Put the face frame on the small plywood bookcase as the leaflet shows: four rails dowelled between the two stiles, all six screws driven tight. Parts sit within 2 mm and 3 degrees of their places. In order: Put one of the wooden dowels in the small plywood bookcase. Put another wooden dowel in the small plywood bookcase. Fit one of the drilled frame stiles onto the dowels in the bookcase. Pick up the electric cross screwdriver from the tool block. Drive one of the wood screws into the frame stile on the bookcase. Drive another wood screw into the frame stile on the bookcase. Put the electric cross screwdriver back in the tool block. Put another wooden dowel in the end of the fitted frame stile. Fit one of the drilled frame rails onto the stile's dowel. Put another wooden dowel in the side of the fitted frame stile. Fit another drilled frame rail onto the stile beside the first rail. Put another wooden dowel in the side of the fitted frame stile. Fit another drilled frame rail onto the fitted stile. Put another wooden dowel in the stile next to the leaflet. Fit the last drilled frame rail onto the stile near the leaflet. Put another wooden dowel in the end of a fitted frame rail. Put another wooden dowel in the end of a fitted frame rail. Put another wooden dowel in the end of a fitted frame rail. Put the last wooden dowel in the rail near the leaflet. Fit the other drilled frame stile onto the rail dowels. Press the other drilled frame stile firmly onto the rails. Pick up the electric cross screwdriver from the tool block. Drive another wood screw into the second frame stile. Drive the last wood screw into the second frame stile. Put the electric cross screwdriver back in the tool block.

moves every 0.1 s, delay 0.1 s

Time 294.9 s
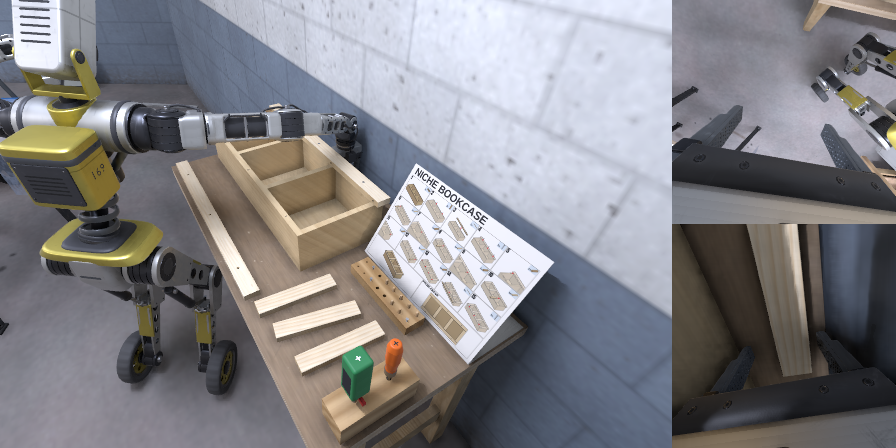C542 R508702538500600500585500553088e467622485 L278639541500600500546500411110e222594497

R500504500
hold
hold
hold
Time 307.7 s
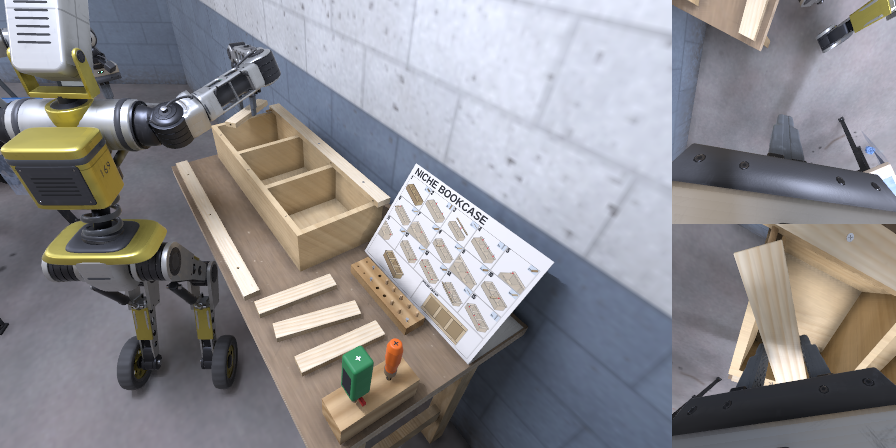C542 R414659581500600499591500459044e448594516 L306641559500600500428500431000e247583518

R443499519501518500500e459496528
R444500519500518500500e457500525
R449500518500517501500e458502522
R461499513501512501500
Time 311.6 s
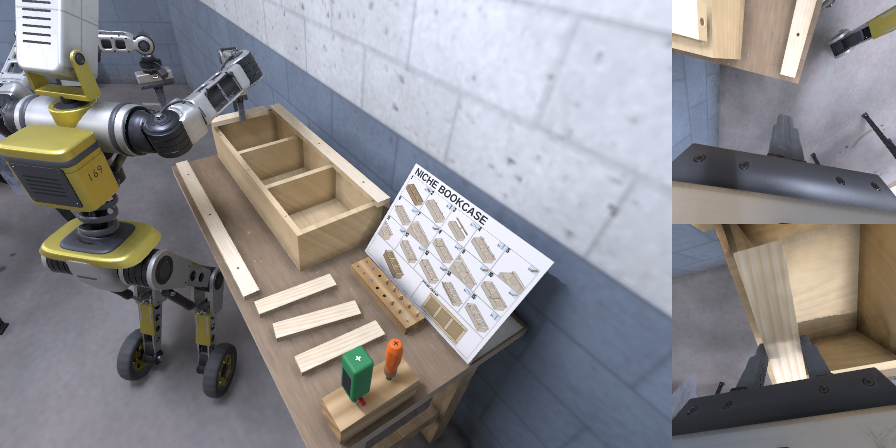C542 R409663582500600500553500415044e435596516 L347650571500600499415499447000e281587543

L526513510
L517508507
hold
L502501501
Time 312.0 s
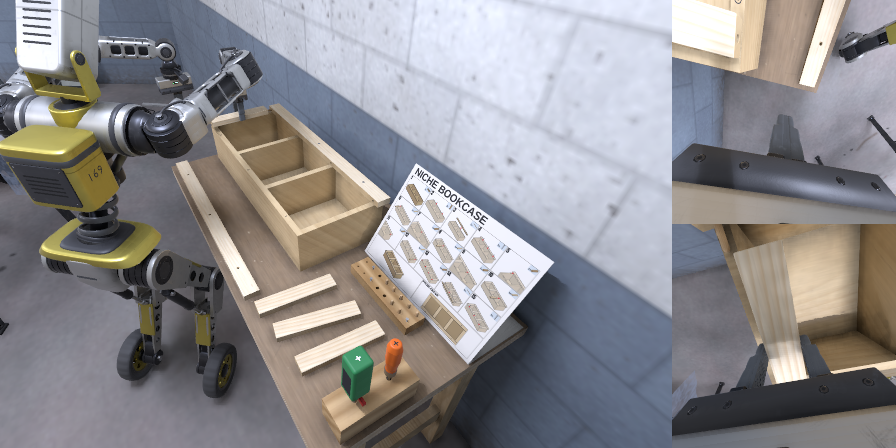C542 R409663582500600500553500415044e435596516 L359656576500600499415500447000e294592545

hold
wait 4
R499500501
hold
hold
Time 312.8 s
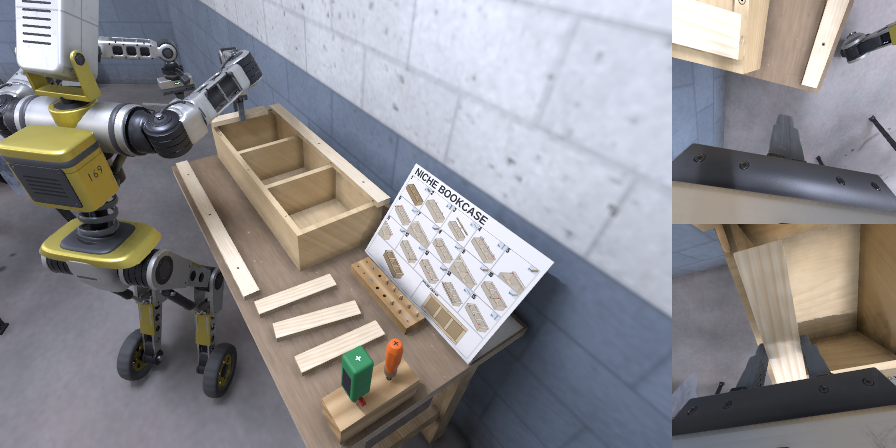C542 R408663582500600500553500415044e435596516 L359656576500600500415500447000e295592545

hold
R499501503
R496503508
R493506514499499500500
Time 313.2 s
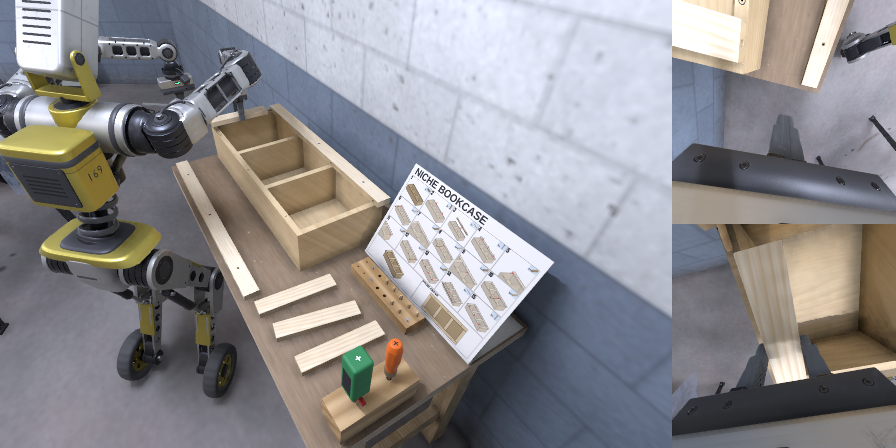C542 R408664584500600500553500415044e433597517 L359656576500600500415500447000e295592545

R493508517
R494509515
R497508510
R499506505
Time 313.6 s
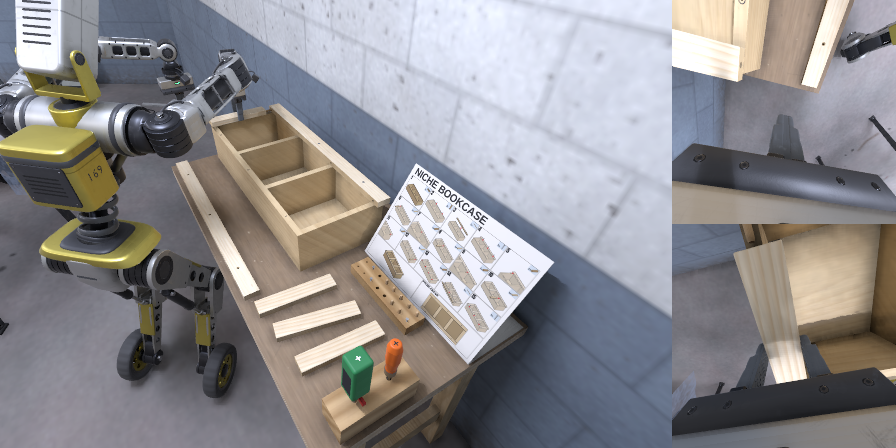C542 R405667589500600499554499416044e426601521 L359656576500600500415500447000e295592545

R500504502
hold
hold
R500500500
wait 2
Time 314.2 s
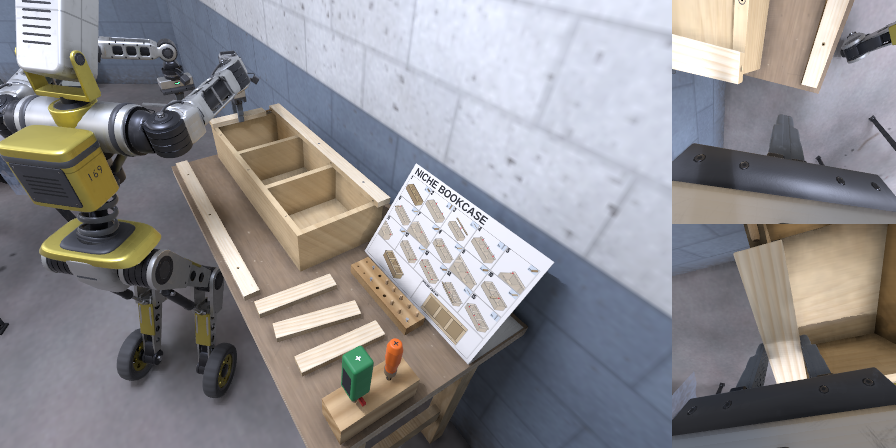C542 R405669590500600499554500416044e424603522 L359656576500600500415500447000e295592545

R501501501
R502502502
R504503502
R505504503
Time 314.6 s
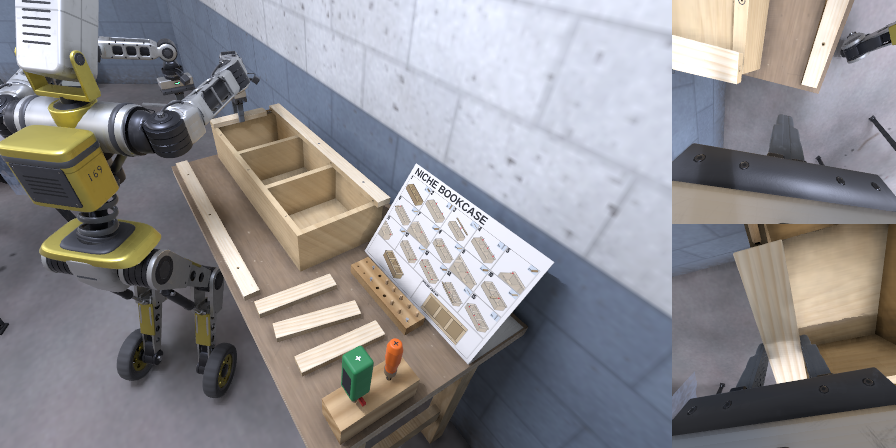C542 R406669591500600500554500416044e424603522 L359656576500600500415500447000e295592545

R506505503
R506505503
R507504503
R507504504
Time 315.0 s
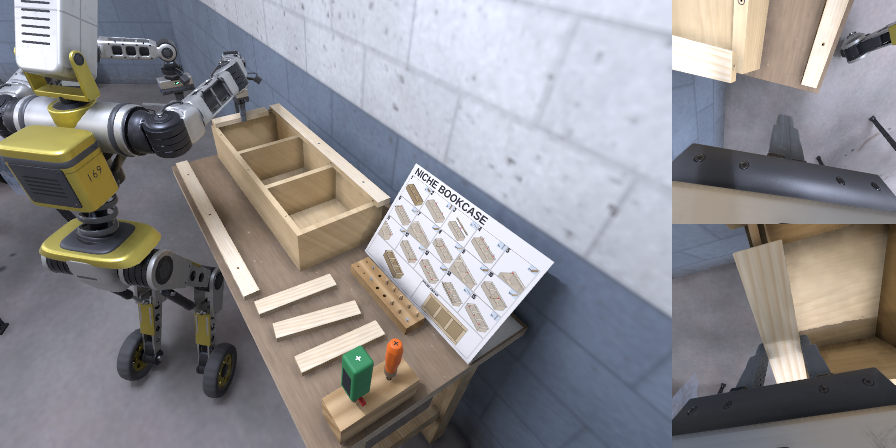C542 R407669592499600500553500415044e423605522 L359656576500600500415500447000e295592545

R506504504500499500500
R505504503
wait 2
R501501501500500500500
hold
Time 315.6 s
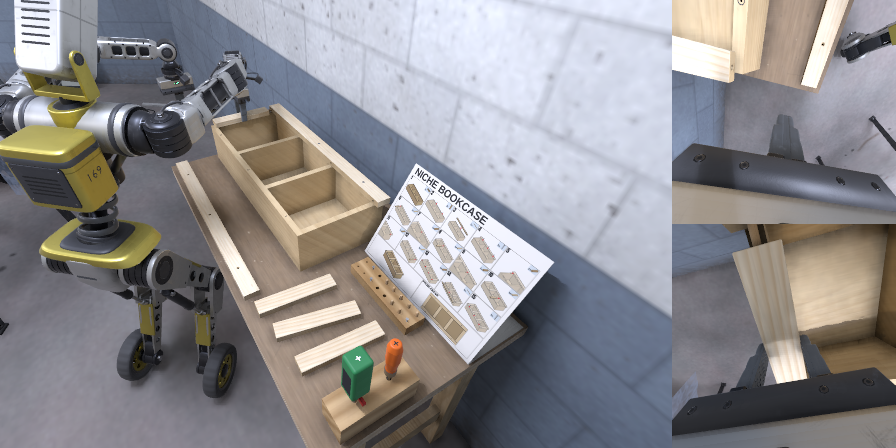C542 R408669592499600499553500415044e422605523 L359656576500600500415500447000e295592545

hold
R501501501
R500500500
hold
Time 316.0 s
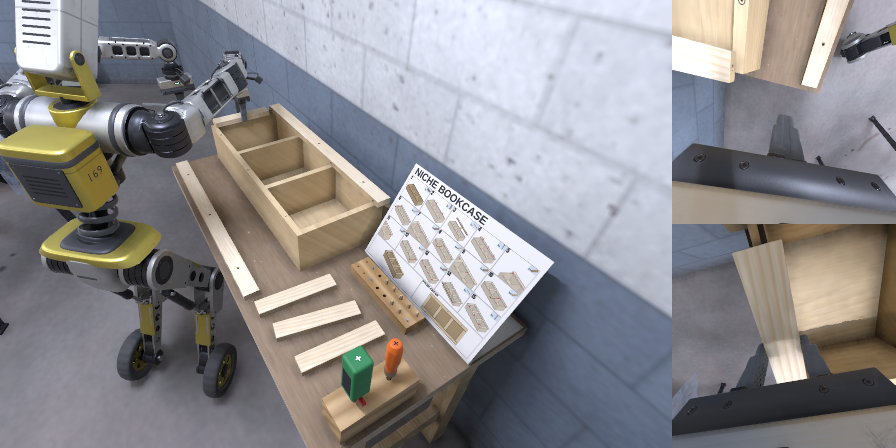C542 R408669592499600499553500415044e422605523 L359656576500600500415500447000e295592545

hold
hold
R500500500500500500514
R500500500500500500512
hold
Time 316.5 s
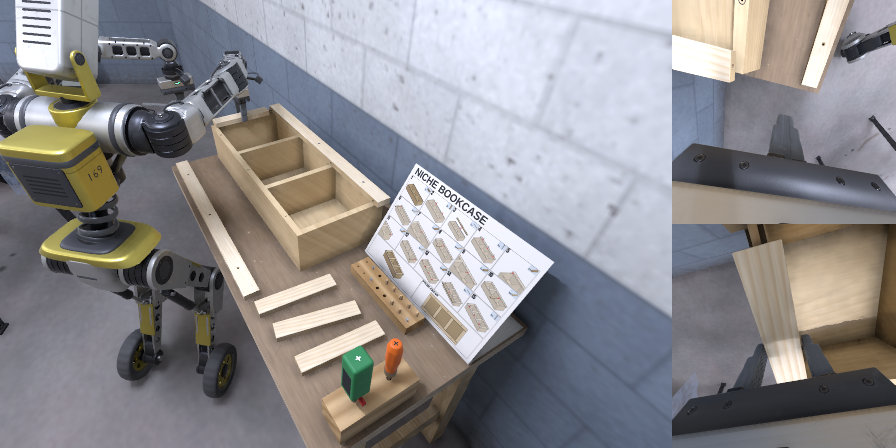C542 R408669592499600499553500415058e422605523 L359656576500600500415500447000e295592545

hold
hold
R502497501
R503491501500498499500
R501482497500496499500
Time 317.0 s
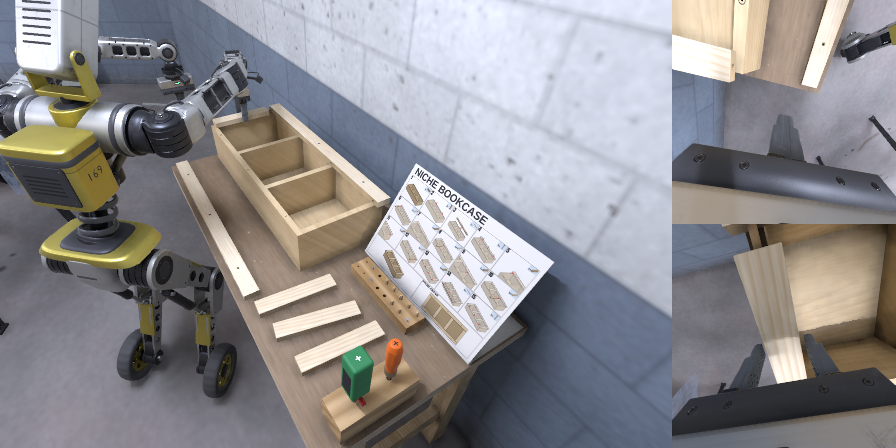C542 R408667592499600499554499416056e422604523 L359656576500600500415500447000e295592545

R498478492500492500500
R498482485500484500500
R499490480500477500500
R500496476500472500500e526488485
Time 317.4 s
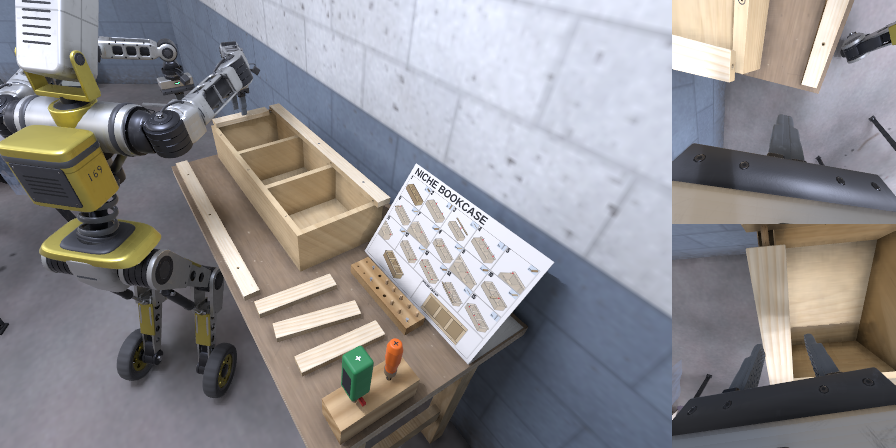C542 R408660587500600499572499430056e430598519 L359656576500600500415500447000e295592545

R500499474500468501500e526490484 L501501500
R499500473500467501500e525493483 L507503497
R500500473500467500500 L515507494
R500500473500467500500 L526511491
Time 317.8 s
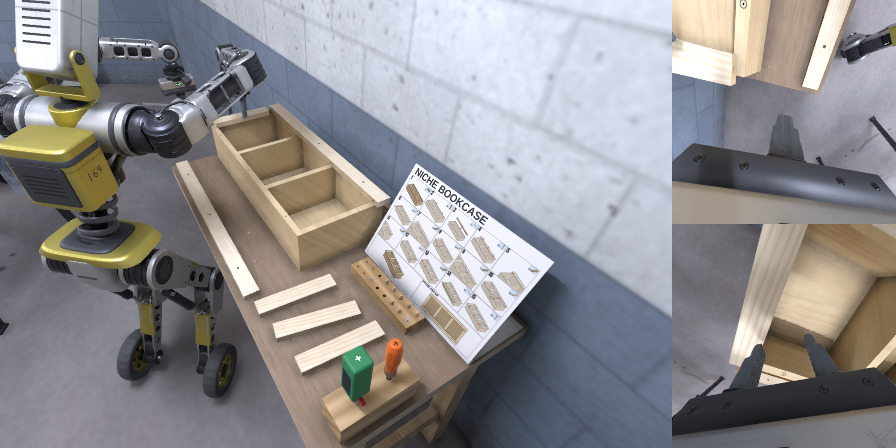C542 R408660575500600500596500473056e441595512 L362658575500600500415500447000e297593545

R500499473499468500500 L533515490501500500500
R500500473499468500500 L532517494
R500501473500468500500e516498485 L526516500
R499500474500469500500e515498485 L520514504
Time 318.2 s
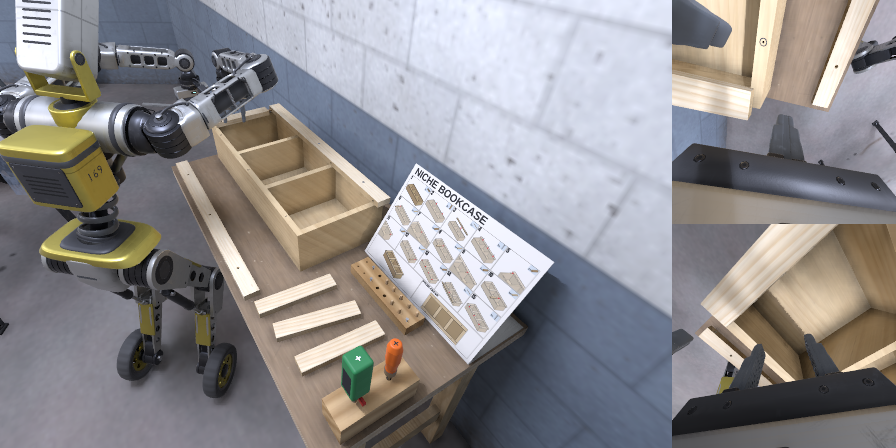C542 R408660564500600500599500516056e447595507 L374664573500600500415500447000e307597544

R499500477499472500500e512498487 L515513506
R500500483499479500500 L509510506
R500500490500487500500 L505506504
R500500495500494500500 L503502502
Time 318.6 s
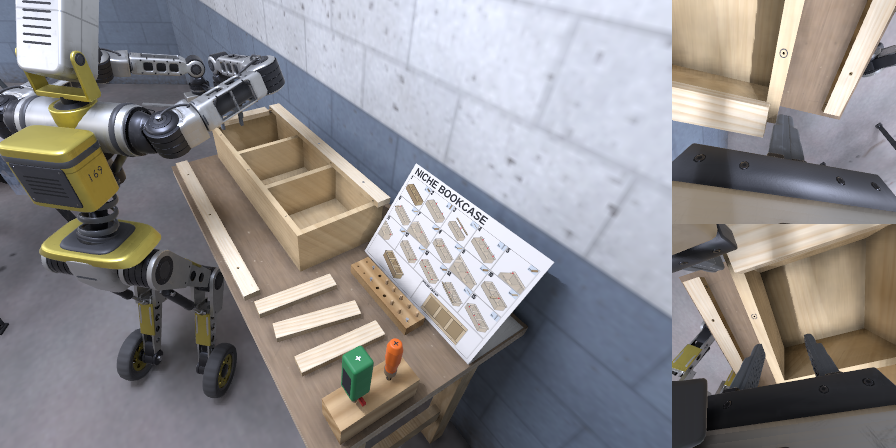C542 R408660556500600500586500551056e453594501 L380669575500600500415500447000e316602542

hold
hold
R500500501499501500460
R500500500500500500460
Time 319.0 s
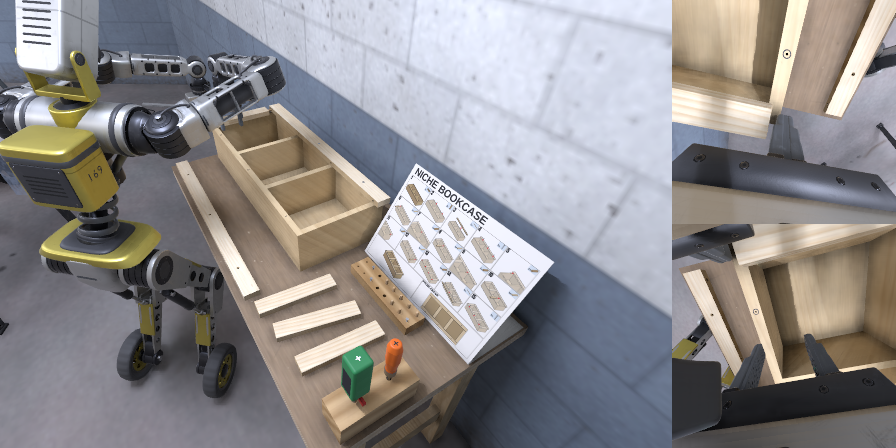C542 R408660555500600500585500553051e453594500 L380669575500600500415500447000e317603542

R500500500500500500460
R500500500500500500480
hold
hold
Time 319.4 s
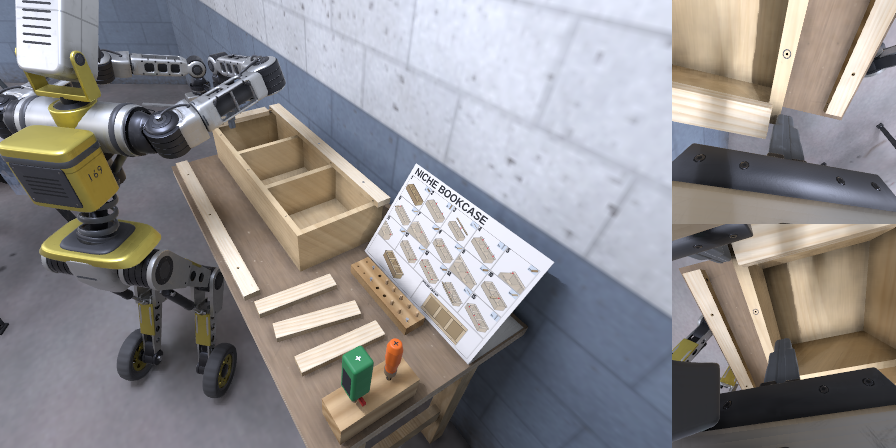C542 R408660555500600500584500553000e453594500 L380669575500600500415500447000e317603542

hold
R499504500
R499511500
R498520499
R497527499500501501500
R496528498
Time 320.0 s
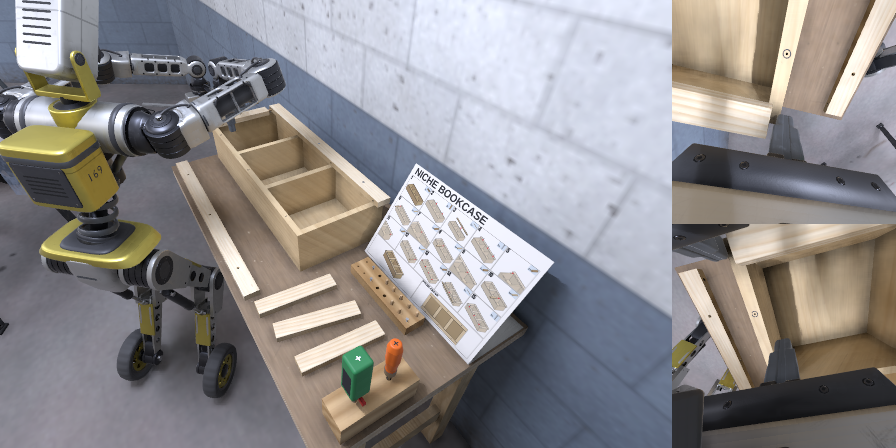C542 R407664555500600500585500553000e453596501 L380669575500600500415500447000e317603542

R495523497
R495515497
R495507498
R497502498
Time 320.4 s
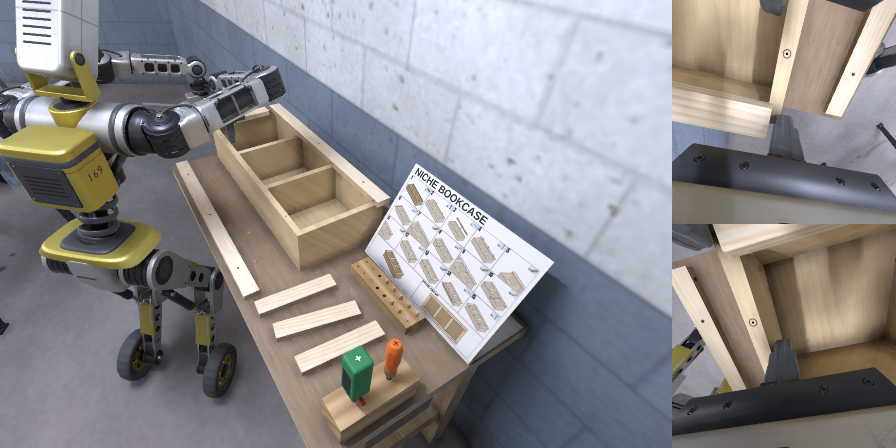C542 R405674554499600500585501553000e453601503 L380669575500600500415500447000e317603542

hold
hold
hold
R499500500 L503500502
